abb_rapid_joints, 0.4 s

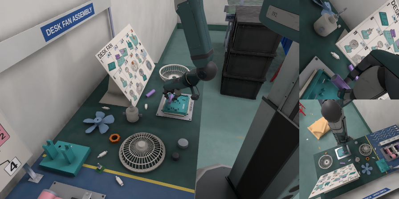R joints 51 89 114 -69 -18, 300 -291 60, -3 -26 -97, 79 -59 13, 5, tips 15 33 124, 15 60 126, 7 45 62. Torso joints 939. Base. Camera 543 352 608, -17 -76 -63, -97 25 -4
MoveAbsJ [51.1,89.1,114.2,-69.5,-17.9], vmax, fine, tool0;
g_MoveTo 5.0;
Set_thumb [15.4,32.8,124.2];
Set_index [15.5,60.3,125.6];
Set_middle [6.9,45.2,62.5];
Set_torso [938.7];
Set_base [0.0,0.0,0.0];

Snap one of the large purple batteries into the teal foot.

MoveAbsJ [50.2,89.9,112.9,-67.7,-19.3], vmax, fine, tool0;
g_MoveTo 0.0;
Set_thumb [16.3,42.8,121.3];
Set_index [17.2,49.2,122.0];
Set_middle [6.8,45.2,62.4];
Set_base [0.1,0.0,0.0];
